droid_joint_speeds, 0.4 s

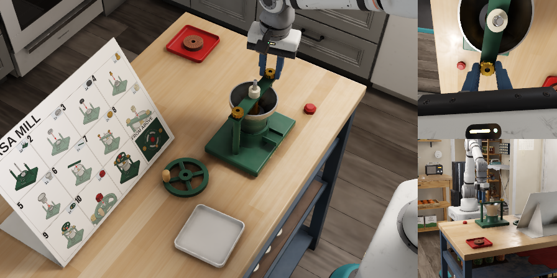R joints 11 14 103 0 63 67, 533 -88 174, 0 0 -100, 98 21 0, 26. Torso joints 442. Base. Camera 142 834 1116, 33 -55 -77, -86 -52 0

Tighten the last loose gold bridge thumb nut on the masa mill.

[0.00, 0.00, 0.00, 0.00, 0.01, 2.10, 0.87, 0.000, 0.000, 0.000, 0.000]
